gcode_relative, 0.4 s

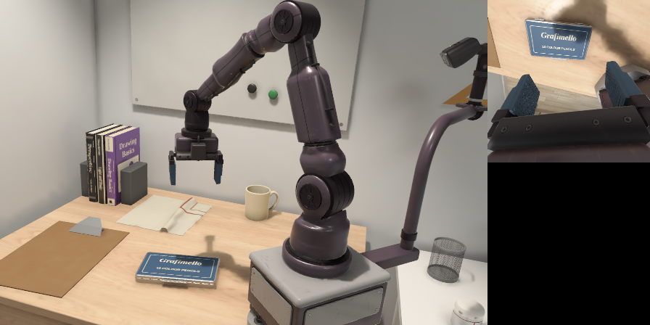R 327 116 1021, 0 0 -100, -25 -97 0, 94. Camera -545 471 1366, 83 -46 -31, -47 -88 6

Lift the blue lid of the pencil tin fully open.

G91 G1 X-52.8 Y58.3 Z-35.4 A0.0 B0.1 C-7.7 S94.0
